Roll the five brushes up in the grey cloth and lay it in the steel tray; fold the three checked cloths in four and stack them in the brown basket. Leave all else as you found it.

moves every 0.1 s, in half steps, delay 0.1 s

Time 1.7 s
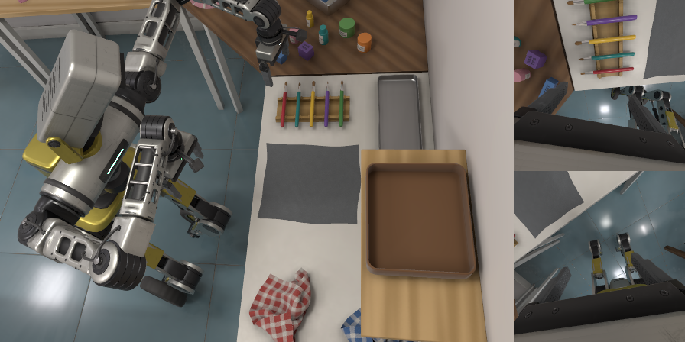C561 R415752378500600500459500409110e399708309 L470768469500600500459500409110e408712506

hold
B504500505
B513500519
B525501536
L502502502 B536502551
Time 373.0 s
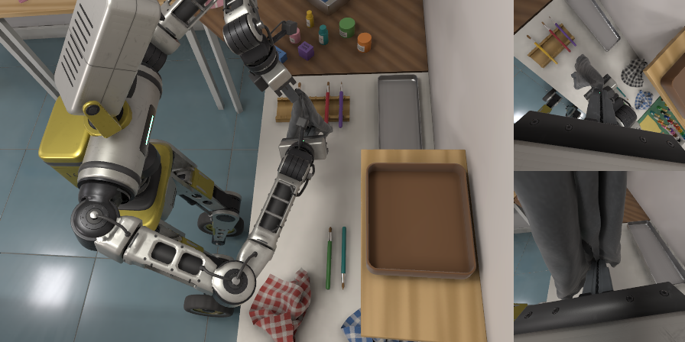C561 R493765412518557580598483491001e451730303 L486715403535594497546480413002e455676475

hold
hold
hold
hold
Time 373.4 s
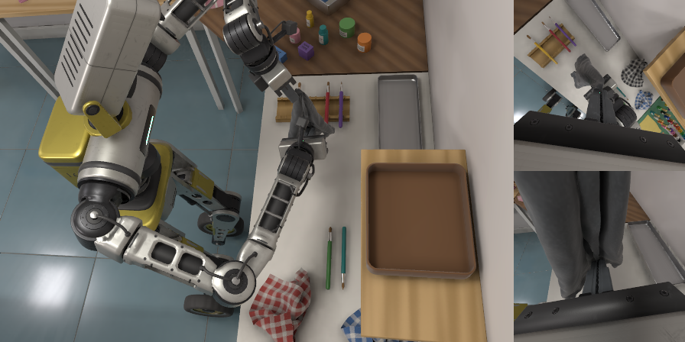C561 R493765412518557580598483491001e451730303 L486715403535594497546480413002e455676475

hold
hold
hold
hold
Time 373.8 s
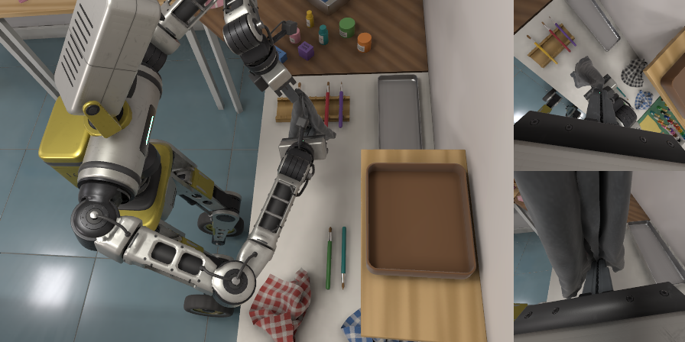C561 R493765412518557580598483491001e451730303 L486715403535594497546480413002e455676475

hold
hold
hold
hold
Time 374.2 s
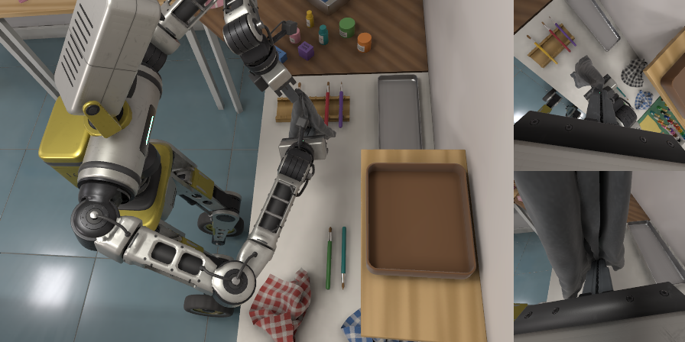C561 R493765412518557580598483491001e451730303 L486715403535594497546480413002e455676475

hold
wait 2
R499500497 L500500500502502501500
R500498493 L499500502503506499500
R499496486498500499500 L501502503503512499500
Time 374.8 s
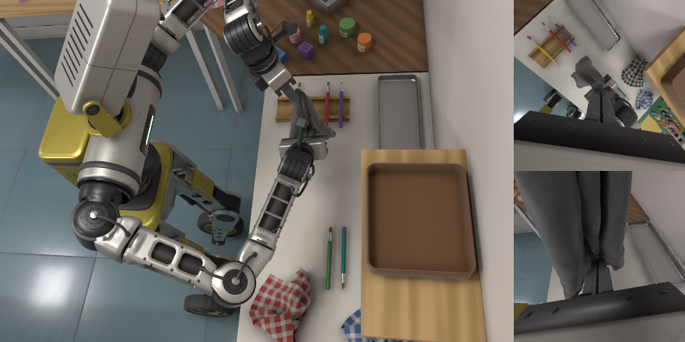C561 R493765412518557580598482491001e451730303 L486715403534594497545481413002e455676475

R498492480497500498500 L501502503505518499500
R496490475495500497500 L502504504507524500500
R496488467495500497500 L502504504508530498500
R497488466494502499500 L501504505508532498500
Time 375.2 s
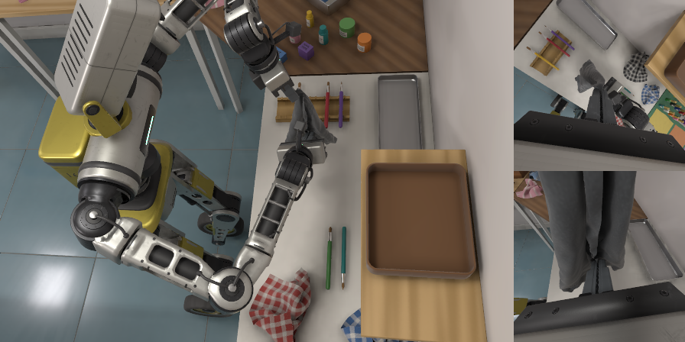C561 R492763407519559579598481491001e450728300 L486716404534594496530484406002e455677476

R498488464494502499500e492478470 L501504505508534498500
R496488463495502497500 L503504506508534498500
R496486463495500497500 L503504506509532496500e494502510
R495486465494500499500 L501504505511532497500
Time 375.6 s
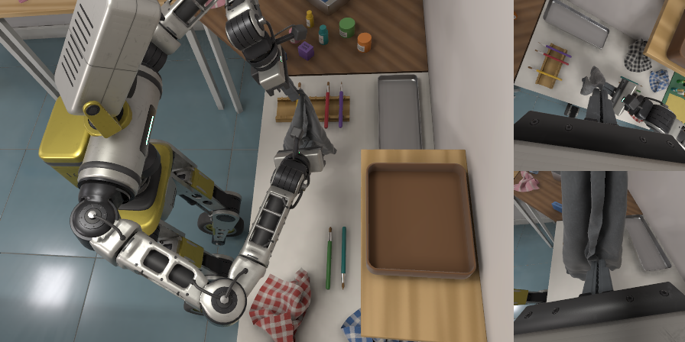C561 R491761399521561576597478490001e448724293 L487716405535593493505490401002e455679479

R495486465494502499500 L501504505510534499500
R496488463494502499500 L501506505510534499500
R496488463494500499500 L501506505508534498500
R496488463495500497500 L500504504508534498500
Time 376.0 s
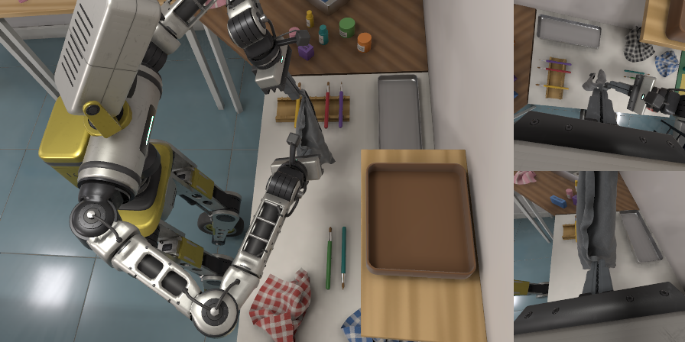C561 R490758391523565573597477491001e445721287 L487718406534594491480498402002e454680480

R495486465495502497500 L501504505508532498500
R497484466494502499500 L501504505509532496500
R498484468494502499500 L503506506511532497500
R497482473492502498500 L503506506511534497500
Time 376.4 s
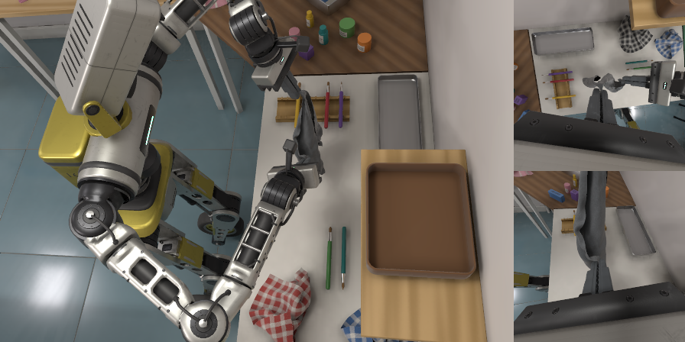C561 R489754383524567570596475491001e442718282 L487718408534593489456505410002e453682482

R498478476490502497500 L503506506509534496500
R498474480489502498500 L504506509507532495500e491502511
R497472482489502498500 L505508507507532495500
R497472485491504499500 L505508507510534494500
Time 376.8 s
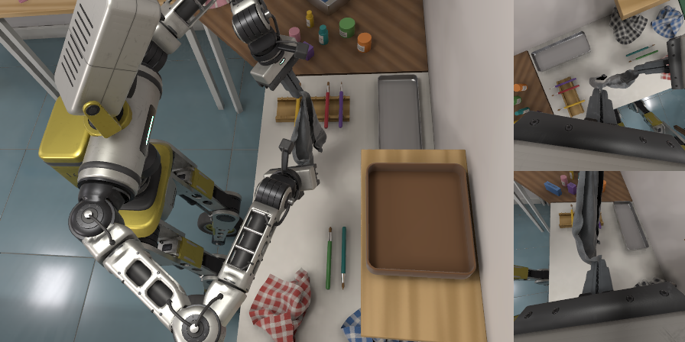C561 R489749378527572564596472491001e440714279 L488720409533593487435512425002e452684485

R499472486489504498500e500472496 L505508507510534494500
R497472485489502498500e501470498 L505508507508532493500
R497472485489502498500e499472495 L505508507507532495500
R498472483489504498500 L505508507509532496500
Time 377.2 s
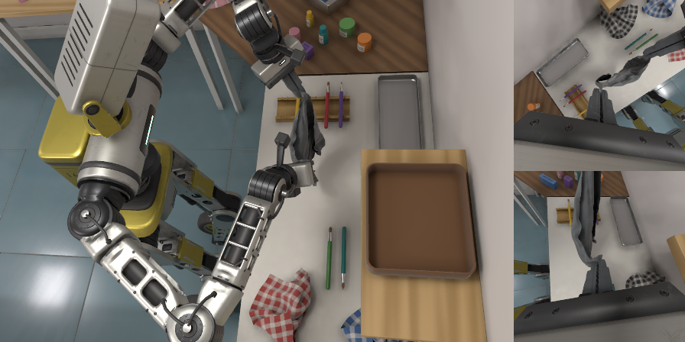C561 R488743374529576558595471491001e440708278 L489722411534593485419520445002e451685487

R498472483489504498500 L505508507510532494500
R499470486489502498500 L505508507508534493500
R499470486489502498500 L503508506507534495500
R497470485489504498500 L505508507507532495500
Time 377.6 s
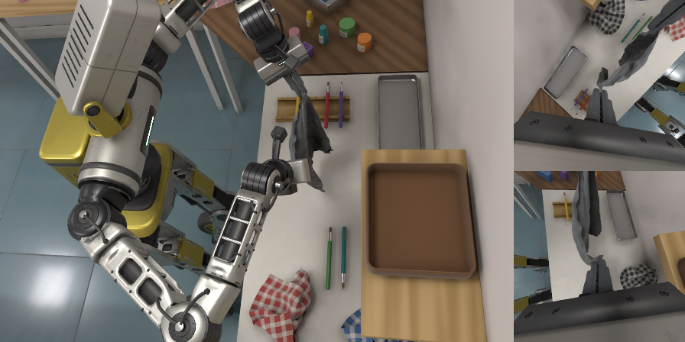C561 R488737371531580551595469491001e440703278 L490724412533593483409527468002e450688489

R497472485489504498500 L505506507510532494500
R497472485489502498500 L505506507510532494500e493498508
R499472486491502499500 L505508507507530495500
R498478487492502498500 L503508506507526495500
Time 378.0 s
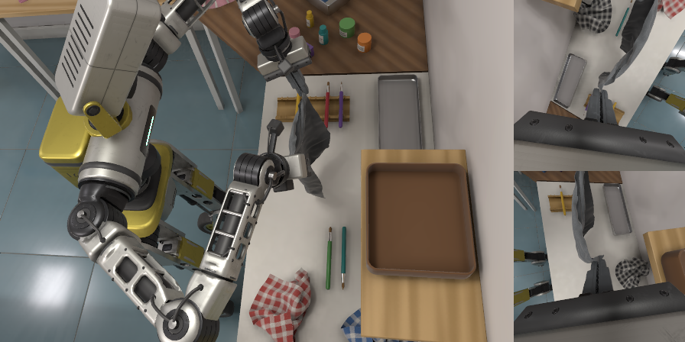C561 R487730367534584543594467491001e440696278 L491725414532593481405532496002e448689491

R499482490494502499500 L501506505506522497500
R500488493496502500500 L501502503504514498500
R500492496 L501502503501508498500
R500496500498500499500
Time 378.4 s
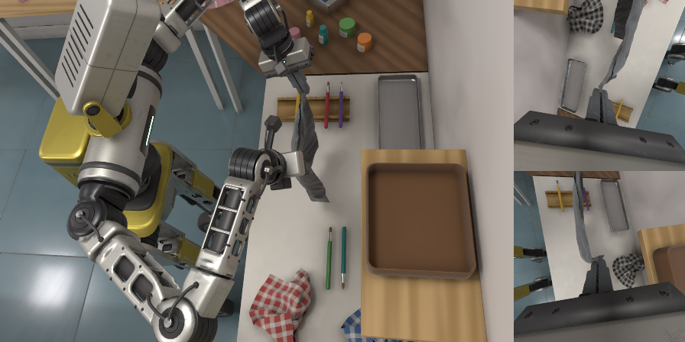C561 R487727365535585540594466491001e440695279 L492726415532593480406534507002e448690492

R500498500 L500500500500502500500
hold
hold
hold
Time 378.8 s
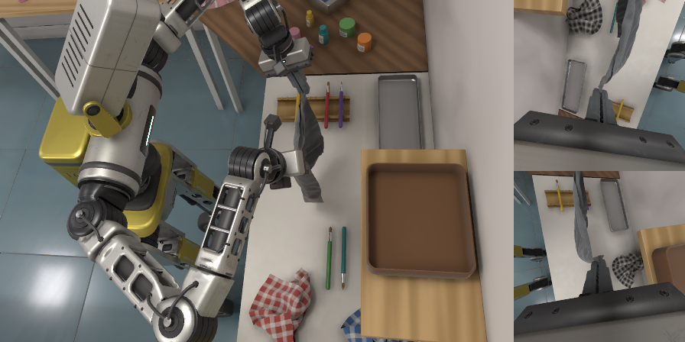C561 R487726365535585540594466492001e440694279 L492726415532593479406534509002e448691492

hold
hold
hold
hold
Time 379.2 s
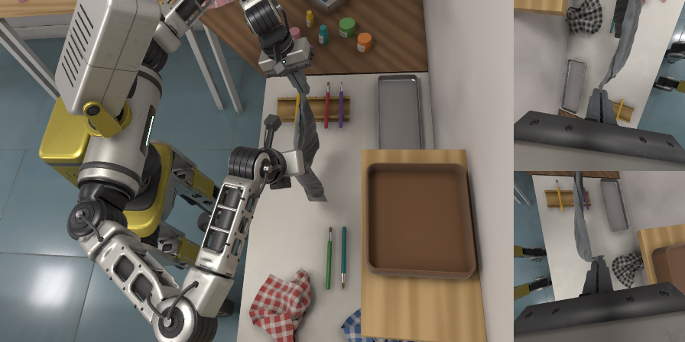C561 R487726365535585540593466492001e440694279 L492726415532593479406534509002e448691492

hold
hold
hold
hold
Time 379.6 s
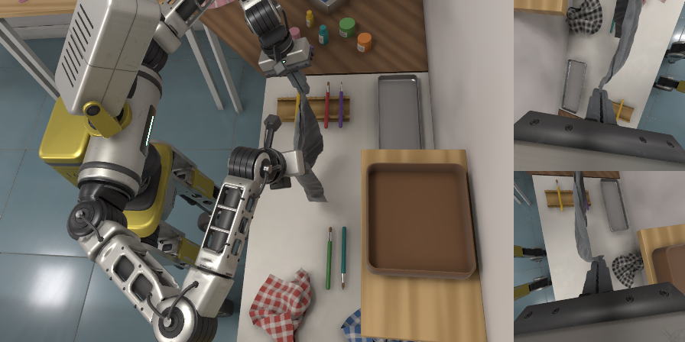C561 R487726365535585540594466492001e440694279 L492726415532593479406534509002e448691492

hold
hold
hold
hold
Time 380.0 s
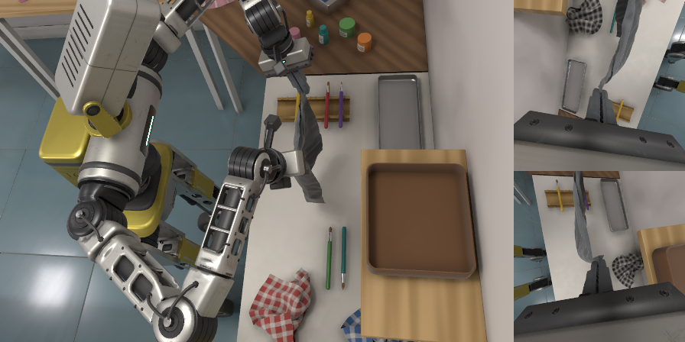C561 R487726365535585540594466492001e440694279 L492726415532593479406534509002e448691492

hold
hold
hold
hold
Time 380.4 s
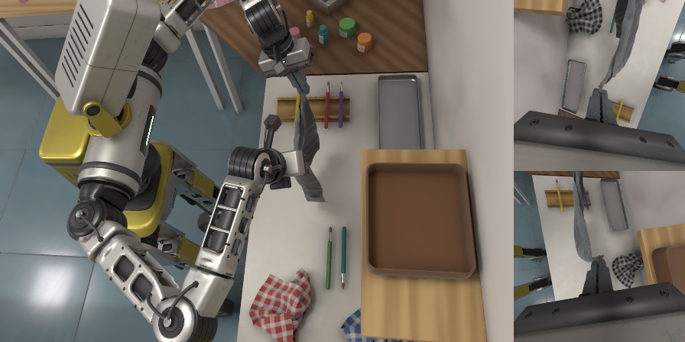C561 R487726365535585540594466492001e440694279 L492726415532593479406534509002e448691492

hold
hold
hold
hold
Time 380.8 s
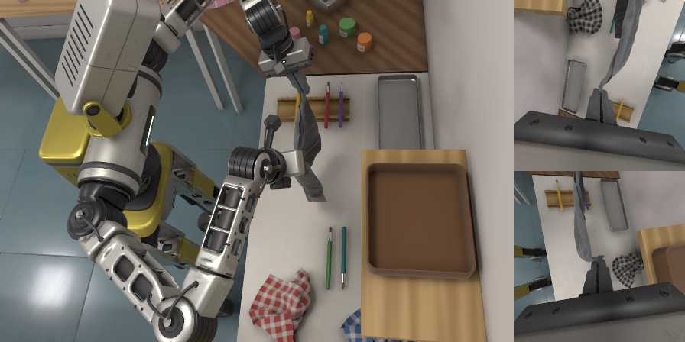C561 R487726365535585540594466492001e440694279 L492726415532593479406534509002e448691492

hold
hold
hold
hold
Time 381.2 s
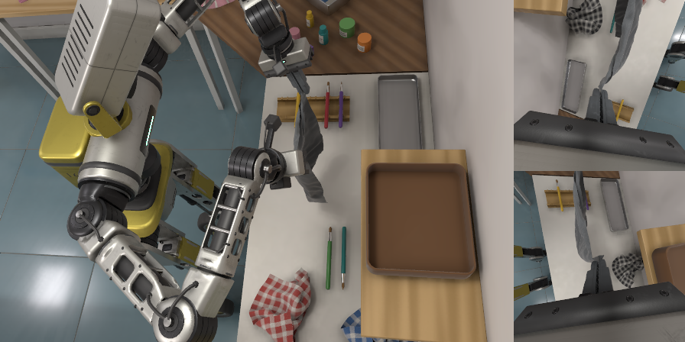C561 R487726365535585540594466492001e440694279 L492726415532593479406534509002e448691492

R497502501498502499500 L500502504501500498500
R496506502498502496500 L497506510500500496500
R494510503497502494500 L494510515500500493500
R489512503495502493500 L492514521500500493500
R486514504493502492500 L490516524499500490500
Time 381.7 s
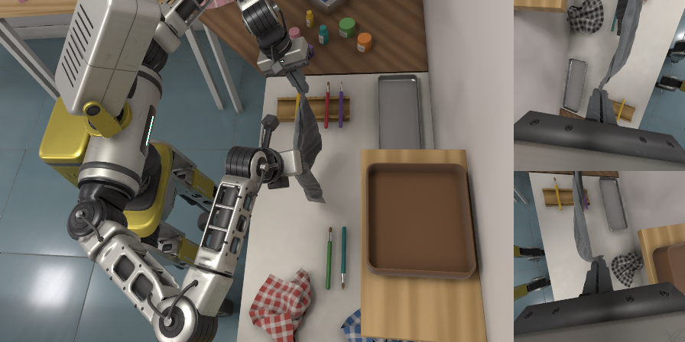C561 R486728366538585538592463491001e440694279 L491727417534592479407537509002e446692494

R488516505492504490500 L489516526499500490500
R488516505492504490500 L490514524499500490500
R489514503493502492500 L491514523501500491500
R492510502497502494500 L494510518500500493500
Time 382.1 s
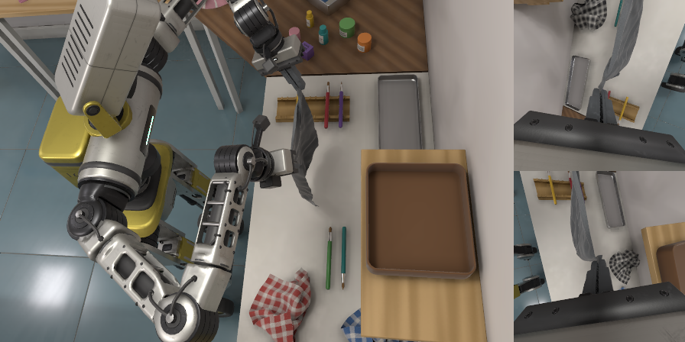C561 R484731367544584532590456491001e441694280 L489731423541589479410544508002e439695500

R495506501498502496500 L496508511
L499504506501500498500
R500500500
hold
